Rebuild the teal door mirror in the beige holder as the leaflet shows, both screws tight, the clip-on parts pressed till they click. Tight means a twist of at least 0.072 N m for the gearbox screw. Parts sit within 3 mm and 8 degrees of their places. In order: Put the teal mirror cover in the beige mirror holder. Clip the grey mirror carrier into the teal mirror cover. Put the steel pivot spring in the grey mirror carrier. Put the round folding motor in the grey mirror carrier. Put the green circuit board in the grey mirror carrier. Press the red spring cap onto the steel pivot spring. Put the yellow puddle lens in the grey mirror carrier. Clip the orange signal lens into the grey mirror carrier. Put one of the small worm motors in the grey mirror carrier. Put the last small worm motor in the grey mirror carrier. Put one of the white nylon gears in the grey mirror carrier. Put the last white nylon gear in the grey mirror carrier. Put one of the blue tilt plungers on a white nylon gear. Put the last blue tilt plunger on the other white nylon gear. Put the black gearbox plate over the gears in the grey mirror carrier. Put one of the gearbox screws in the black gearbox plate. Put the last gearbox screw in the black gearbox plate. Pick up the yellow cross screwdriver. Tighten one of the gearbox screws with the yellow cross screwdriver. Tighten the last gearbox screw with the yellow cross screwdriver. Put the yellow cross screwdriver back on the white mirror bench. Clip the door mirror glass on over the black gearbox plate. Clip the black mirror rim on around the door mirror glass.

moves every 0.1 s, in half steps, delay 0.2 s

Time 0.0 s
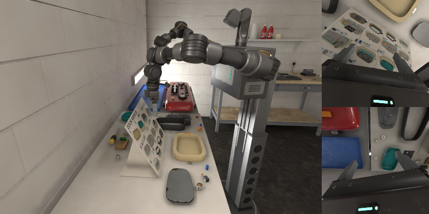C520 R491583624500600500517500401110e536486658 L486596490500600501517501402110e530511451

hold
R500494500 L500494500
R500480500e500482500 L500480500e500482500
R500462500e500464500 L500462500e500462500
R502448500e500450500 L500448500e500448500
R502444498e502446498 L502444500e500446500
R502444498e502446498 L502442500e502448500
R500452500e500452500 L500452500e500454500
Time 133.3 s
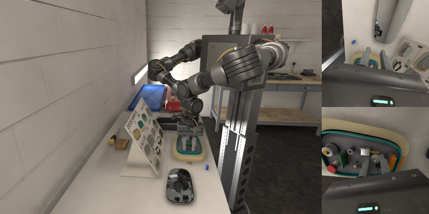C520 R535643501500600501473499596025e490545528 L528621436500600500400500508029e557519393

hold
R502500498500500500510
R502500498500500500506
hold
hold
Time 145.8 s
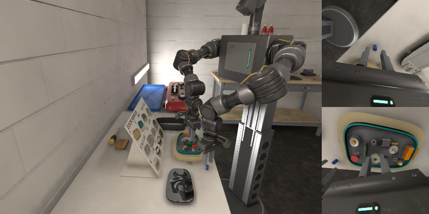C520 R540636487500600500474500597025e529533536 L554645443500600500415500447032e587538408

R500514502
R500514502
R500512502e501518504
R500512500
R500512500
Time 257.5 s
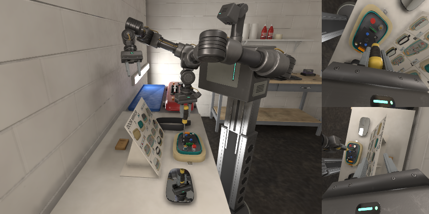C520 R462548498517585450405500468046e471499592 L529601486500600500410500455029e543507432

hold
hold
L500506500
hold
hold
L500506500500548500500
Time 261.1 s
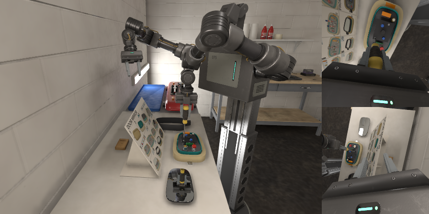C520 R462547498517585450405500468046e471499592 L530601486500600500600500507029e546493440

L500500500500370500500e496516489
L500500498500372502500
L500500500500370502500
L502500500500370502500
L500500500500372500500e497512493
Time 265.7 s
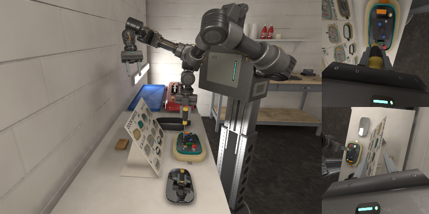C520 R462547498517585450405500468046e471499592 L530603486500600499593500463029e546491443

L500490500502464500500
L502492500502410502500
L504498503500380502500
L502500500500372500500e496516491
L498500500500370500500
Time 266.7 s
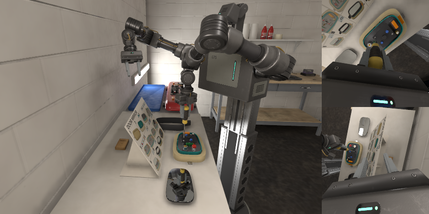C520 R462548498517585450405500468046e471499592 L529602486500600500582500557029e545496438

L500500500500372500500
L500500500502370500500e498516489
L500500498502370500500
L500500498500372502500
L502500498500370500500
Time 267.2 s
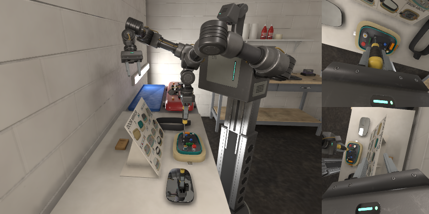C520 R462548498517585450405500468046e471499592 L529601486500600500489500599029e544501435

L502500500500372500500
L500498500502370500500e500504498
L500500500500372502500
L502500500500370502500e498502500
L504500501500372500500
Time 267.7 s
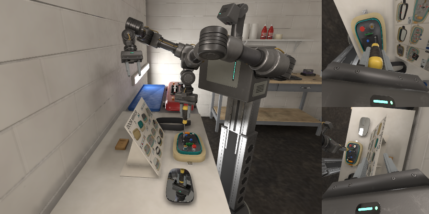C520 R462548498517585450405500468046e471499592 L529601486500600500408500539029e543505433

L502498500502372500500
L500500500502378500500
L500510500502418500500
L500516500500462500500e496514499
L500514500e498506502
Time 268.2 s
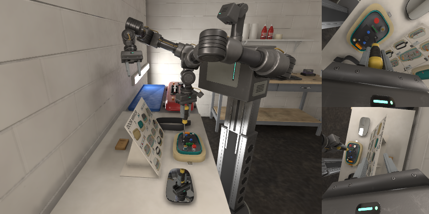C520 R462548498517585450405500468046e471499592 L530601486500600500421500439029e543508432

Le499500504
hold
hold
hold
L500508500500548500500
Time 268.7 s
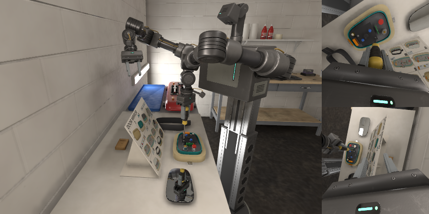C520 R462547499517585450405500468046e471499592 L530603486500600499433499426029e543508433

L500508500500596500500
L500508500500628500500
L498508500500632498500e501488504
L498508500500632498500e502482511
L498508500500632500500
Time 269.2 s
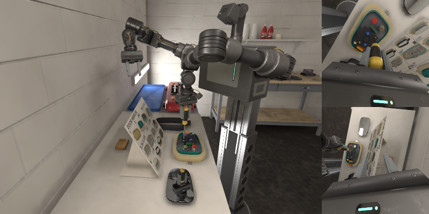C520 R462547498517585450405500468046e471499592 L530603486500600500406500466029e543507433

L500508500500632500500
L500510500500630500500
L498510500500630500500e500486510
L498510500500632500500e502484513
L498510500500632500500e502484513
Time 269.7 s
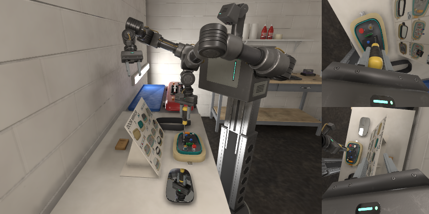C520 R462547499517585450405500468046e471499592 L530603486500600500425500566029e543503435

L500510500500632500500e502488513
L500510500500632500500e500488512
L500510500500632500500e500490510
L500510500500632500500e501488514
L500510500500632500500e501486514
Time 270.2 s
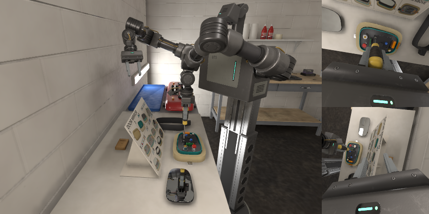C520 R462547499517585450405500468046e471499592 L529603486500600500522500598029e544498438

L500510500500632500500e501486514
L498510500500634500500e501488514
L498510500500632498500e501490514
L500510500500632498500e501490514
L500510500500632500500e499498508
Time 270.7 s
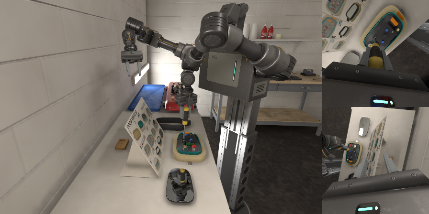C520 R462547498517585450405500468046e471499592 L530603486500600499596500527029e545493441

L500508500500624500500e496510497
L500500500500586500500e498508489
L500492500502532500500
L500492500502464500500
L500492500502410500500
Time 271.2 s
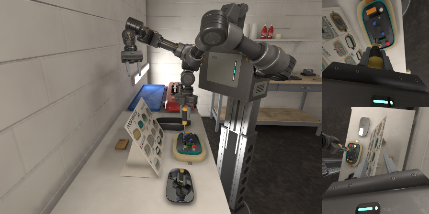C520 R462548499517585450405500468046e471499592 L530603486500600499577500436029e545492443

L502498500500380500500e496516489
L500498500500372500500
L500500500500370500500
L500500500500370502500e496516489
L500500500500370502500
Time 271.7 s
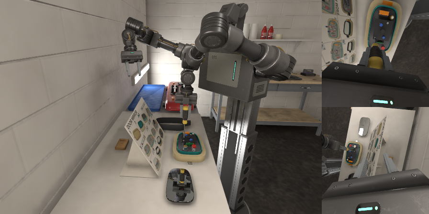C520 R462547498517585450405500468046e471499592 L530602486500600500600500496029e545494440

L500500500502370502500
L500500500502370502500e498516487
L502500498500372500500
L502500498500370500500
L500500500502370500500
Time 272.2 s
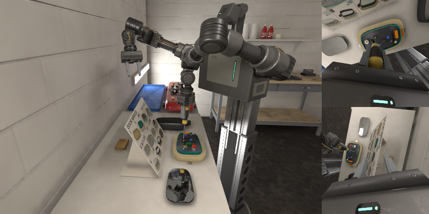C520 R462548498517585450405500468046e471499592 L529602486499600500552500586029e544499436

L500500500500370502500e496518491
L500500500500370500500
L502500500500370500500e497512495
L500500500502372500500e501504496
L502500500500372502500
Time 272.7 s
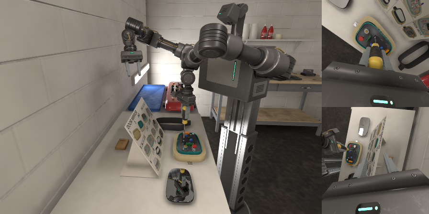C520 R462547498517585450405500468046e471499592 L529602486500600500449500586029e543503434

L502498498500370502500e499506496
L502498500500370500500
L500500500502370500500
L500500500502370500500e499514494
L502502500502378502500
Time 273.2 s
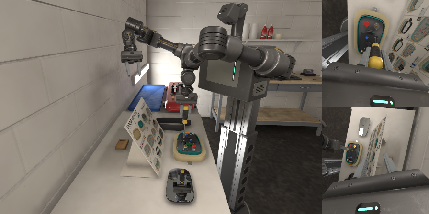C520 R462547498517585450405500468046e471498592 L530602486500600500400500497029e543505433

L502508500500418500500
L502516500500464500500
L500514500
hold
hold
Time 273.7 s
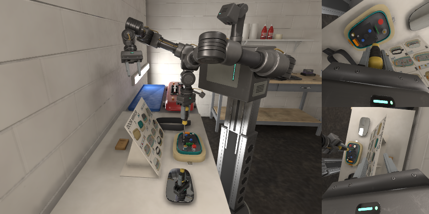C520 R462547498517585450405500468046e471499592 L530603486500600500432500427029e543509432

hold
L498510500500548498500
L498510500500596498500
L498510500500626498500
L500510500500632500500e501486508
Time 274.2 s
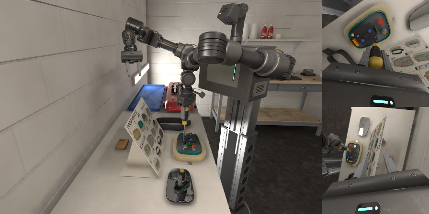C520 R462548498517585450405500468046e471499592 L530603486500600500427499432029e543509432

L500510500500632500500e502480511
L500510500500632500500
L498510500500632500500
L498510500500632500500
L498510500500632500500
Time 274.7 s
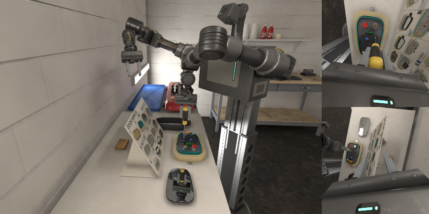C520 R462548499517585450405500468046e471499592 L530603486500600500404500529029e543505434

L500510500500632500500e500488510
L500510500500632500500e501484514
L498510500500634500500e501484514
L498510500500634500500e501486514
L500510500500632500500
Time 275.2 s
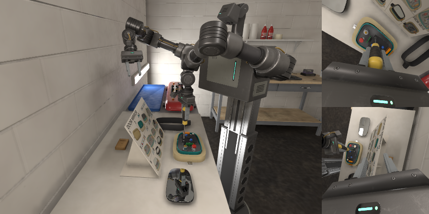C520 R462547498517585450405500468046e471499592 L530603486500600500479500598029e544501436

L500510500500632500500
L500510500500630500500
L500510500500632500500e501488516
L500510500500630500500e501486516
L500510500500632498500e501486518
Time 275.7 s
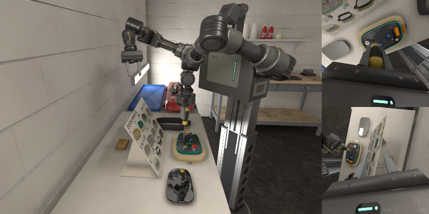C520 R462547498517585450405500468046e471499592 L530603486500600500577500564029e544496439

L500510500500632498500e501488516
L500510500500630498500
L500510500500624500500e498508500
L500502500500586500500e498512489
L500494500500534500500
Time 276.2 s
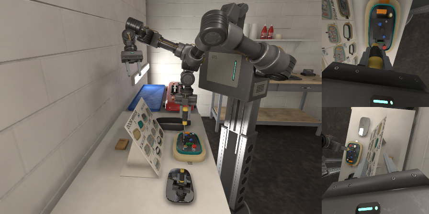C520 R462548499517585450405500468046e471499592 L529603486500600500593500464029e546491443

L500492500502464500500
L500492500502410500500
L502498500502378500500
L500500500500370500500
L500500500500372502500e496514491
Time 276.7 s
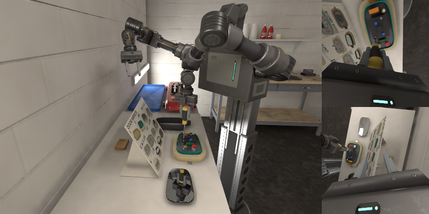C520 R462548498517585450405500468046e471499592 L529602486500600500589500455029e545493441

L500500500500370502500
L500500500500372502500
L500500500502370500500
L500498500502370500500e498514489
L500500498502370500500
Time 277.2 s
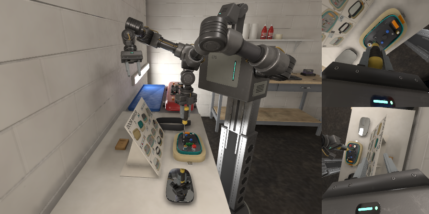C520 R462548498517585450405500468046e471499592 L529602486500600499582500557029e544498438

L502500498500372502500
L502500498500372502500
L502500500500370500500
L500500500502370500500e498518491
L500500500500372500500
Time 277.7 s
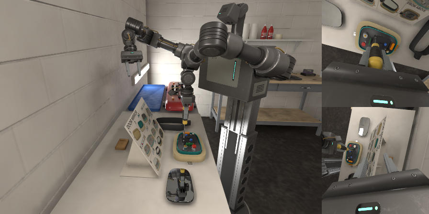C520 R462548498517585450405500468046e471499592 L530602486500600500490500599029e544502435

L500500500500370502500e500500502
L502500500500372500500
L502498500502370500500
L502498500502370500500e499512492
L500500500500372502500
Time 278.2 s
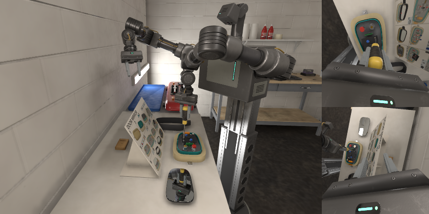C520 R462548498517585450405500468046e471499592 L529602486500600500408500539029e543505434

L500500498500372500500
L502502502502380500500
L502508500502418500500
L502516500500462500500
L500514498
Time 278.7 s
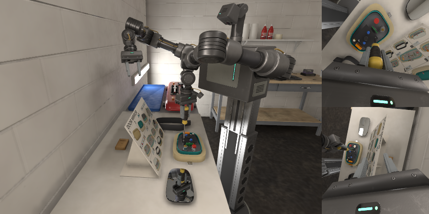C520 R462548498517585450405500468046e471499592 L530602486500600500421500439029e543509432

hold
hold
hold
hold
L500510498500548498500
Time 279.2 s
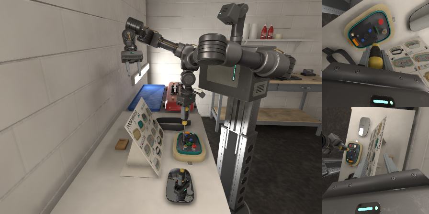C520 R462547499517585450405500468046e471499592 L530603486499600500432499426029e542511432

L500510500500596498500e501488508
L500510500500628500500
L500510500498630500500
L500510500498632500500
L498510500498632498500
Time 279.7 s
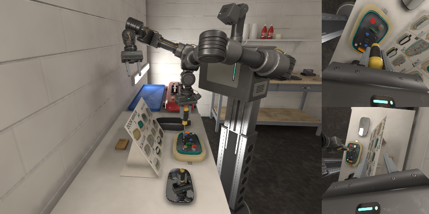C520 R462547498517585450405500468046e471499592 L530603486500600500403500476029e543508433

L498510498500632498500e501486508
L498510498500632500500e502482511
L500510498500632500500
L500510500500632500500
L498512500498634500500
